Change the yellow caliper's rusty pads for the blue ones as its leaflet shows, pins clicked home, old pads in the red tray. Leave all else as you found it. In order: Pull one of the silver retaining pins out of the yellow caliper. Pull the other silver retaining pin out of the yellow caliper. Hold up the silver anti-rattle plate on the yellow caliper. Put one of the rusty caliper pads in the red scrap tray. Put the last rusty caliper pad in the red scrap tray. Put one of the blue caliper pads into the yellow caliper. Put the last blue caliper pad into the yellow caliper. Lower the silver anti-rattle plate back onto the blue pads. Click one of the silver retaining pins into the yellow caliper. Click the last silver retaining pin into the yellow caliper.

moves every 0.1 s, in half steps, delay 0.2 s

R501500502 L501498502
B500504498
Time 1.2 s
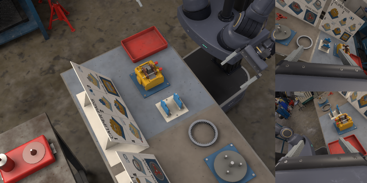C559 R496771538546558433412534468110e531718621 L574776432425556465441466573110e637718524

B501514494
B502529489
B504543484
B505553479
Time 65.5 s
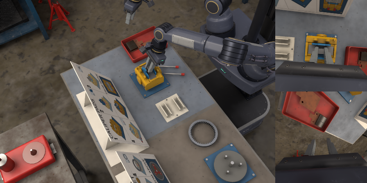C559 R465802535473595485460475412034e533742602 L488816470468593482451500587017e571743438

hold
L503494500
L503484500
L506470501
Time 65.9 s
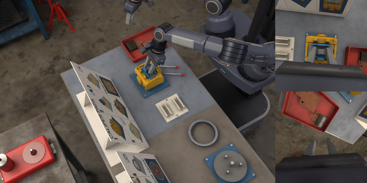C559 R465802535473595485460475412034e533742602 L488817470468593482451500587030e571743438

L521454509500506500500
L541446523500514500500
L570466536500522497500
L592496550502530496500
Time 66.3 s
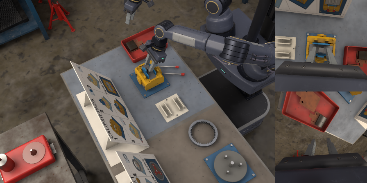C559 R465802535473595485460475412034e533742602 L490811471468593482453500588030e573741438

L599522553501536494500
L599536553501538494500
L585558540503538493500
L568578530503538493500
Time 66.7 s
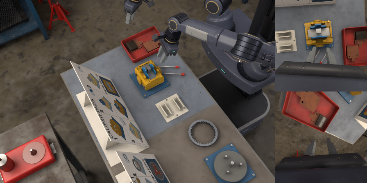C559 R465802535473595485460475412034e533742602 L506809480467594489471501596030e582735436

L555590522503538493500
L546586516501534494500
L533564508500524497500e478526486
L519538506500514497500
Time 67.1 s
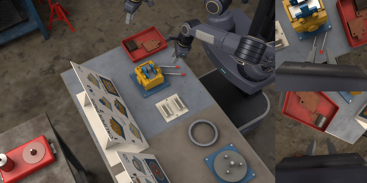C559 R465802535473595485460475412034e533742602 L519821487469595498494501600030e583736433

L511518502502508499500
L506504501
L503498500500500500500
hold
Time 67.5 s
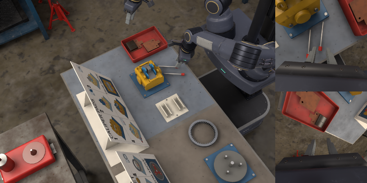C559 R465802535473595485460475412034e533742602 L525833489471596503510500599030e580739430

hold
L502508496500502500500
L501518494500504500500
L501524494500504500500
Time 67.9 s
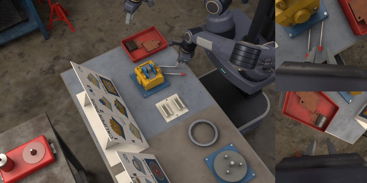C559 R465802535473595485460475412034e533742602 L525833489471596503510500599030e580739430

L502526496
L503524498
L503520500
L503510500
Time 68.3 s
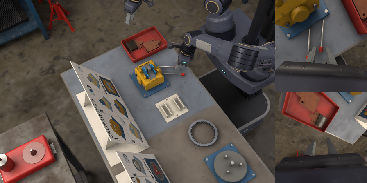C559 R465802535473595485460475412034e533742602 L524838488471596503512500599030e578741430

hold
hold
L502500499500500500470
hold
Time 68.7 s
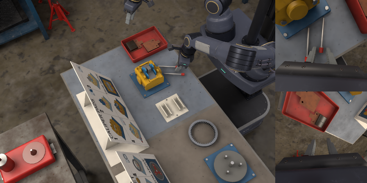C559 R465802535473595485460475412034e533742602 L525841488471596503513500599030e577742430

hold
hold
hold
hold
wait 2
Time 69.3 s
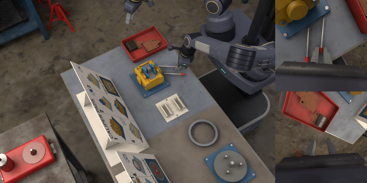C559 R465802535473595485460475412034e533742602 L525841488472596504513500599013e577742430

L502486499
L502474499
L501460504500488503500
L499454508500476503500
L496456512500466503500
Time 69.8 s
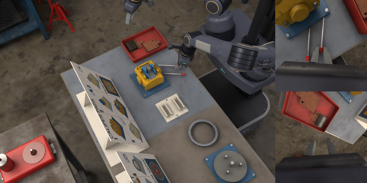C559 R465802535473595485460475412034e533742602 L524838488472596503513500599012e578741430

L496464512500464503500
L496468512500462503500
L498468514500462503500
L498468511500462503500
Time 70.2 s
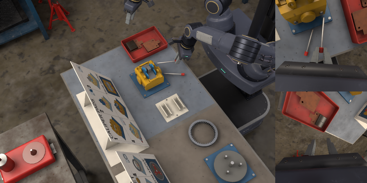C559 R465802535473595485460475412034e533742602 L523829491470595496488501599012e580736435

L498468511498462504500
L493470507500464503500
L486474505500468503500
L482484496500482503500
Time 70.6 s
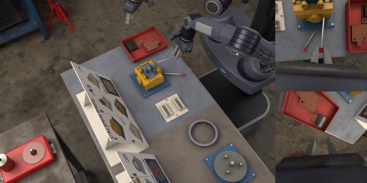C559 R465802535473595485460475412034e533742602 L522823493470595487462501592012e580733442

L481492491
L489498491500498500500
hold
hold
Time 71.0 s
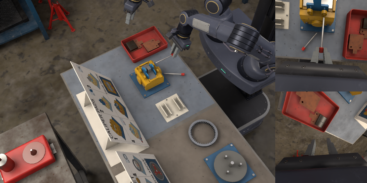C559 R465802535473595485460475412034e533742602 L518820492471594484452500588012e579733445

hold
L498498497
L494498495
L492500496
L494500495
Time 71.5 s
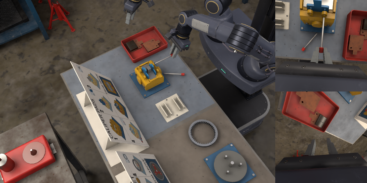C559 R465802535473595485460475412034e533742602 L518820492471594483451500587012e578733445

L494498495
L494498495
hold
hold
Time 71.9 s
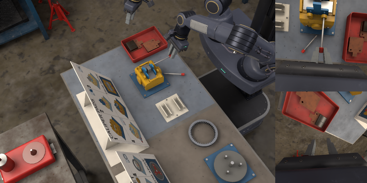C559 R465802535473595485460475412034e533742602 L516820491471594483451500587012e578734445

hold
L494498495
L486498490
L477498485
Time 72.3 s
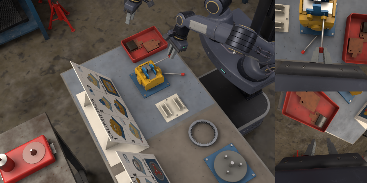C559 R465802535473595485460475412034e533742602 L515820491471594483451500587012e578734445

L473498482
L470498482
L470498482
L469498480
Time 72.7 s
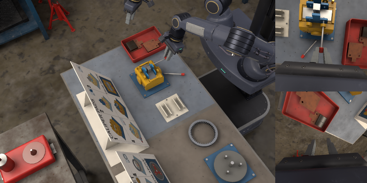C559 R465802535473595485460475412034e533742602 L510820488471594483451500587012e576735444

L465498478e485520489
R502498499 L460498475
L460498475
L464498477
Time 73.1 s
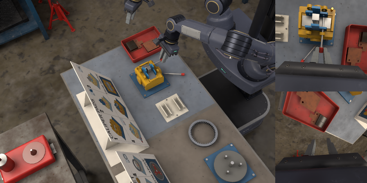C559 R466802535473595485460475412034e533742602 L505820485473595484451501587012e573738443

L469498480
L473498482
L477498485
hold
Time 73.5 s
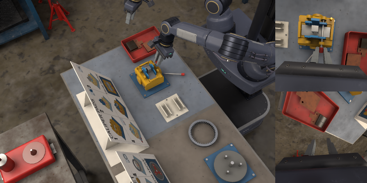C559 R465802535473595485460475412034e533742602 L499820482472595484451500587012e571741442

hold
L490498493
L497498495
L500498497
L504498499
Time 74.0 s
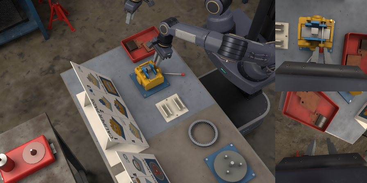C559 R466802535473595485460475412034e533742602 L498820481473595484451501587013e570742442

hold
L504498499
hold
hold
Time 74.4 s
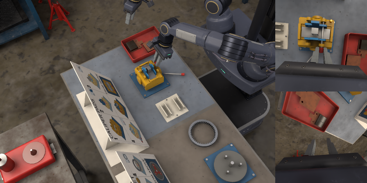C559 R465802535474595485460475412034e533742602 L498820481472595484451500587013e571741441

L504498499500500500518
hold
hold
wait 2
L503498500
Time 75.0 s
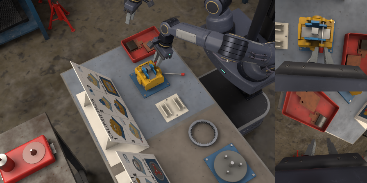C559 R465802535473595485460475412034e533742602 L498820481472595484451500587024e571741441

L507498503
L517496507
L534498513500504500500
L554500518500510500500
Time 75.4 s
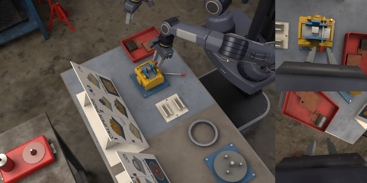C559 R465802535473595485460475412034e533742602 L499820481472594484451500587031e571741441

L564508511500518500500
L564518496500526500500
L557526484500532497500
L553528482502536496500
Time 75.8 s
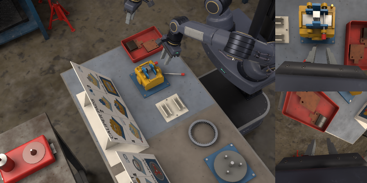C559 R465802535473595485460475412034e533742602 L509821484470594486459500591031e576737440

L555528481502538496500
L553526482500536497500
L555526481500536497500
L553526482500536497500
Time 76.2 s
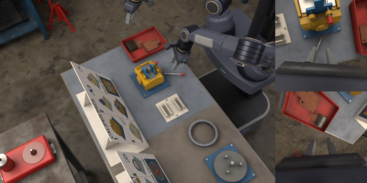C559 R465802535473595485460475412034e533742602 L520827481469595495484500599031e583736432

L547522484500530497500
L534516488500522497500
L520510493502512499500
L510504497
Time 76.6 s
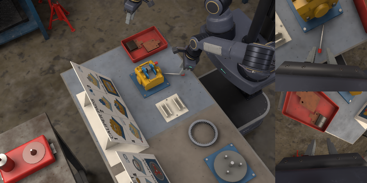C559 R465802535473595485460475412034e533742602 L530832478471596501507500600031e590736426

hold
hold
hold
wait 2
L500500500
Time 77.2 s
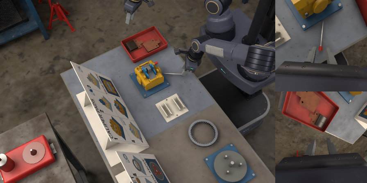C559 R465802535473595485460475412034e533742602 L531833477471596503510500600031e591736424

hold
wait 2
L503506498498504501500
L502516496498506501500
L503524498500504500500
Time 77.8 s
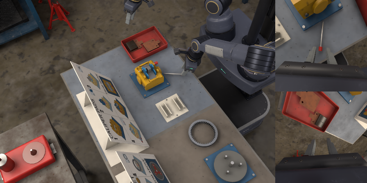C559 R465802535473595485460475412034e533742602 L531833477471596503510500600031e591736424

L503526498
L504522499
L503518500
L503510500
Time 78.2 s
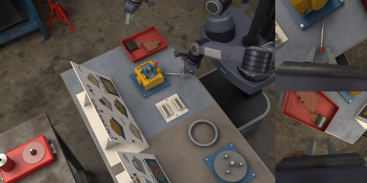C559 R465802535473595485460475412034e533742602 L531838477471596503513500599031e589738424

L502504499
hold
L502500499500500500470
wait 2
L503498500
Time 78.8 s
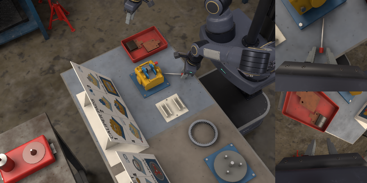C559 R465802535473595485460475412034e533742602 L531841477471596503513500599031e587739424

hold
hold
hold
hold
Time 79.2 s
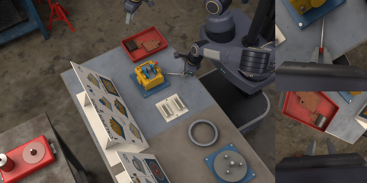C559 R465802535473595485460475412034e533742602 L531841477471596503513500599013e587739424

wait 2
L502486499
L500472500500498500500
L499460506501488502500
L496456512500476503500
L494458516500468503500
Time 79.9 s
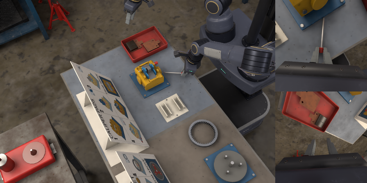C559 R465802535473595485460475412034e533742602 L531838477471596503512500599013e589738424

L493462517500462503500
L493468517500462503500e491488529
L494468519500462503500
L496468518500462503500
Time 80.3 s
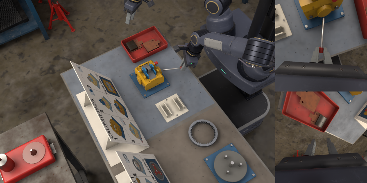C559 R465802535473595485460475412034e533742602 L530829480470595496488500599013e590733429

L494468516498462504500
L489470513500464503500
L483474507500470503500
L479484498500482503500
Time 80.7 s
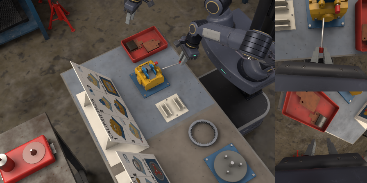C559 R465802535473595485460475412034e533742602 L528823484470594487462500592013e588731436

L481494491
L489498491500498500500
hold
hold
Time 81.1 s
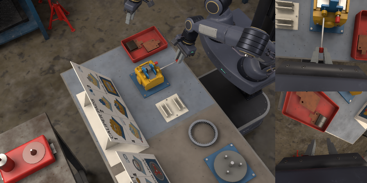C559 R465802535473595485460475412034e533742602 L524820484471594483452500587013e586731439

hold
L499500498
L495500496
L492500496
L492498496
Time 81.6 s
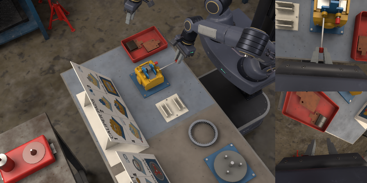C559 R465802535473595485460475412034e533742602 L523820483471594483451500587013e586731439

L494498495
L495498496
L498500497
hold
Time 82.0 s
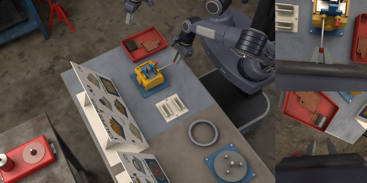C559 R465802535473595485460475412034e533742602 L521820482471594483451500587013e585731438

hold
hold
L494498495
L486498490
L477498485
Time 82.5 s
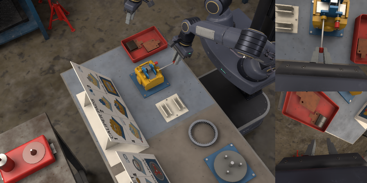C559 R465802535473595485460475412034e533742602 L520820482471594483451500587013e585732438

L473498482
L469498480
L470498482
L467498482
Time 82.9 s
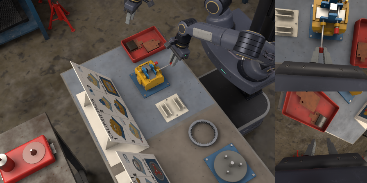C559 R465802535473595485460475412034e533742602 L516820479471594484451500587013e583733437

L466500480
L461500476
L460500475
L464498477
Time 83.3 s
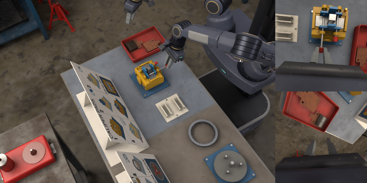C559 R466802535473595485460475412034e533742602 L511820477472595484451500587013e580736437

L469498480
L474500484
L478500486
L485498489
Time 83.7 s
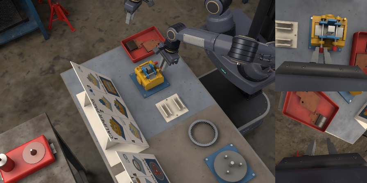C559 R466802535473595485460475412034e533742602 L504820473472595484451500587013e578738436

hold
L491498494
L497498495
L502498499
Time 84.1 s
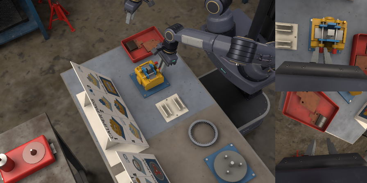C559 R466802535473595485460475412034e533742602 L503820472473595484451501587013e577739436

L506498501
hold
hold
L506498501498502501518
